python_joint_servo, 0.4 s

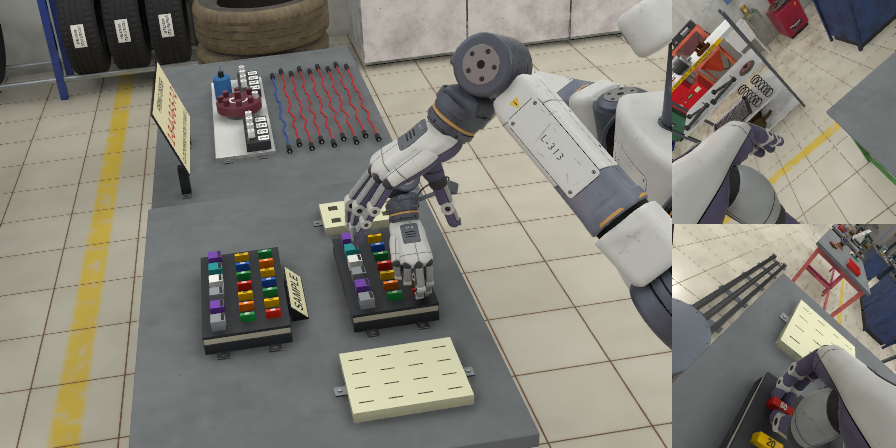R joints 78 65 -99 104 117 -56 -73, 442 -239 906, 1 0 -100, -13 99 0, 8, tips 14 35 123, 23 58 125, 6 58 125, -10 43 56, -22 42 51. L joints 129 58 -82 96 92 -100 39, 500 303 1366, 0 0 -100, -100 0 0, 96, tips 15 12 123, 21 -106 124, 4 -106 125, -13 -107 122, -28 -104 102. Torso joints 735. Base. Camera 563 1287 1922, 2 -87 -49, -100 2 -8
right.servo_j([1.369, 1.137, -1.723, 1.821, 2.041, -0.977, -1.276])
right.gripper.move(0.008)
right.move_thumb(0.014, 0.035, 0.123)
right.move_index(0.023, 0.058, 0.125)
right.move_middle(0.006, 0.058, 0.125)
right.move_ring(-0.010, 0.043, 0.056)
right.move_little(-0.022, 0.042, 0.051)
left.servo_j([2.251, 1.005, -1.429, 1.681, 1.608, -1.739, 0.681])
left.gripper.move(0.096)
left.move_thumb(0.015, 0.012, 0.123)
left.move_index(0.021, -0.106, 0.124)
left.move_middle(0.004, -0.106, 0.125)
left.move_ring(-0.013, -0.107, 0.122)
left.move_little(-0.028, -0.104, 0.102)
torso.move(0.735)
base.move(0.000, 0.000, 0.000)

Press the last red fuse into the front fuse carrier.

right.servo_j([1.430, 1.182, -1.675, 1.856, 2.061, -1.052, -1.214])
right.gripper.move(0.014)
right.move_thumb(0.015, 0.032, 0.123)
right.move_index(0.023, 0.061, 0.125)
right.move_middle(0.006, 0.061, 0.125)
right.move_ring(-0.010, 0.040, 0.060)
right.move_little(-0.022, 0.041, 0.054)
left.servo_j([2.251, 1.004, -1.430, 1.681, 1.608, -1.738, 0.682])
